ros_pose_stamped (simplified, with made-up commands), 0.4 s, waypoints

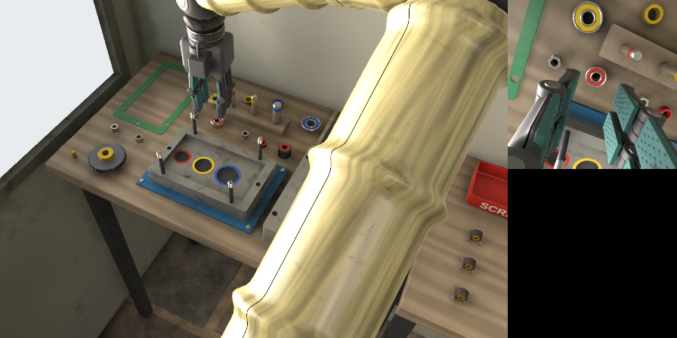R 774 -82 76, -1 -1 -100, -14 -99 1, 36. Camera 116 -295 707, 62 12 -77, 20 -98 0
pose: {position: {x: 0.7745, y: -0.0819, z: 0.0755}, orientation: {x: 0.998, y: -0.070, z: -0.004, w: 0.003}}
gripper: {position: 0.0362}

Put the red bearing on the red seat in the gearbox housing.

pose: {position: {x: 0.7744, y: -0.0842, z: 0.0251}, orientation: {x: 0.998, y: -0.066, z: -0.002, w: 0.002}}
